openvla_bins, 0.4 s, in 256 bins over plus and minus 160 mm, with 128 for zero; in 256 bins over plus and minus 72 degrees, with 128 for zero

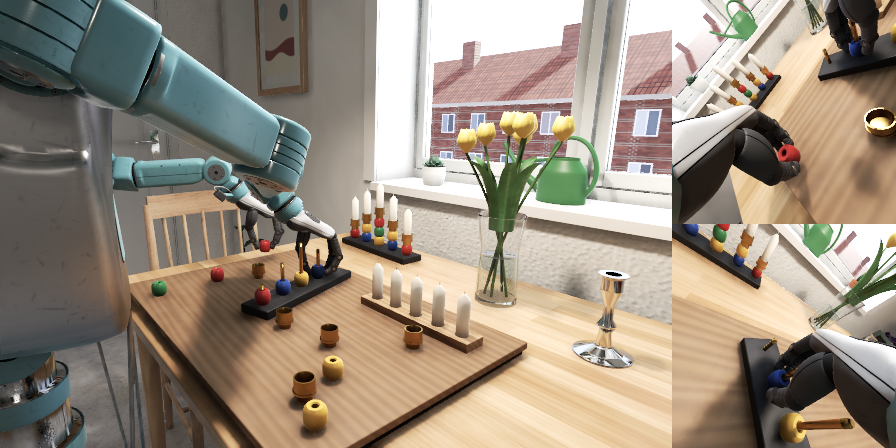R -40 99 959, 0 97 23, 99 -3 12, 26, tips 15 25 124, 24 65 126, 6 66 125. L -186 52 1131, 1 97 22, -96 7 -28, 22, tips 15 -29 124, 24 -65 125, 6 -66 125. Base. Camera 374, 0 -97 -23

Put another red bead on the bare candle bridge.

128 92 119 128 125 127 120 128 120 128 128 138 128 128 137 128 172 123 94 128 148 133 20 128 134 130 128 126 128 128 126 129 128 128 128
